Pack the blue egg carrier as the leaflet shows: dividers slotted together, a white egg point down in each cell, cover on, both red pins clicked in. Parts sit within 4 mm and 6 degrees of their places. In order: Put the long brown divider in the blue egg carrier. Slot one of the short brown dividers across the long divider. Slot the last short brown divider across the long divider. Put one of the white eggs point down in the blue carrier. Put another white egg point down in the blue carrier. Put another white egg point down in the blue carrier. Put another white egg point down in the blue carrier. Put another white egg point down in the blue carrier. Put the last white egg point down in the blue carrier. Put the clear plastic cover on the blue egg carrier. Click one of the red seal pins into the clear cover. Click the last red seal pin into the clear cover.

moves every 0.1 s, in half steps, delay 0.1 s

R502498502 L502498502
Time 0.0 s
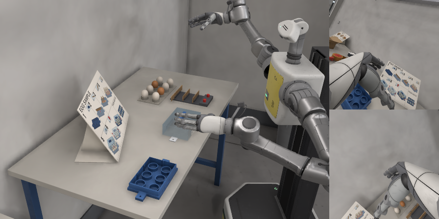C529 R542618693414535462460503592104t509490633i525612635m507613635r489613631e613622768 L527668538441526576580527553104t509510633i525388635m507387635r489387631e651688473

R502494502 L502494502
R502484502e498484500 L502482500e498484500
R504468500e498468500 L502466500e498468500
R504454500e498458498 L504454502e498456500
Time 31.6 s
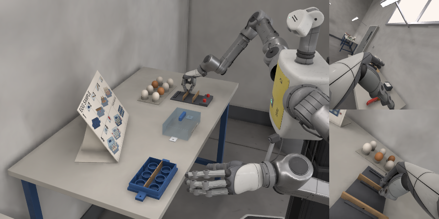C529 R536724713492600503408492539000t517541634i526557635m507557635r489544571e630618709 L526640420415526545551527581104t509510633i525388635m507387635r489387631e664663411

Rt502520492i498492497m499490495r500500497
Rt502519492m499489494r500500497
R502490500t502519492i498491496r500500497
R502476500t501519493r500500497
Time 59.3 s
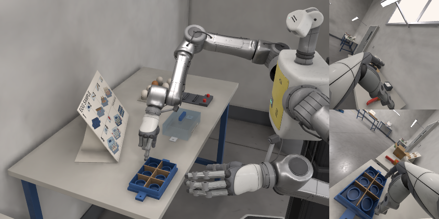C529 R488704534496599491470490405059t510499634i516601635m507547580r489544571e536617632 L525640420415526545551527581104t509510633i525388635m507387635r489387631e665663412

R505478610505498508500t502509500i500490500e531468578
R506488614505498508500t502510500i500490500
R506496616505500508500t502510500i500495500
R506500616504500506500t501503500i500495500
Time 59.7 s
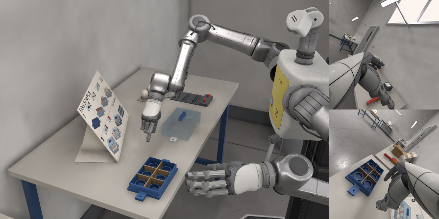C529 R488699556490599493471491405041t512511634i517588635m507547580r489544571e542610649 L526640420415526545551527581104t509510633i525388635m507387635r489387631e665663412

R508502616504498506500t501502500i500496500e540494571
R508502616505498508500t500501500e544492569
R506500616507500507500e548498568
R506500616507500507500t501503500e550508568
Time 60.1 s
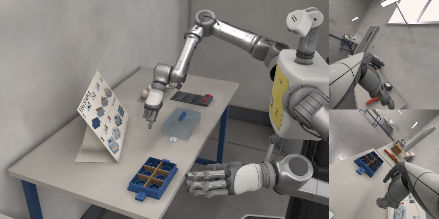C529 R488699581484599496472492404033t513516634i517583635m507547580r489544571e552609666 L526640420415526545551527581104t509510633i525388635m507387635r489387631e665663412

R506500616505500508500t500501500i500497500e554512568
R506502616505500508500t500507499i500491499m500500498r500500499e553518564
R504500614505500508500t500501500i500501500m499500500r500500501e555520560
R504500614505498508500m500500501r500500501e555520554
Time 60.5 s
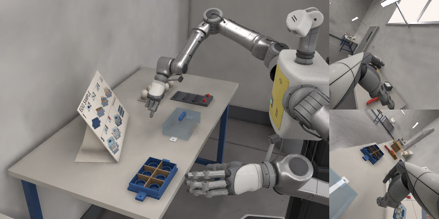C529 R489699605478598499473493404028t513519634i517579635m507547580r489544571e564611681 L526640420415526545551527581104t509510633i525388635m507387635r489387631e665663412

R504500614504498506500m500500501
R504500616504500506500
R504500616505500508500
R506500616505500508500e549518534
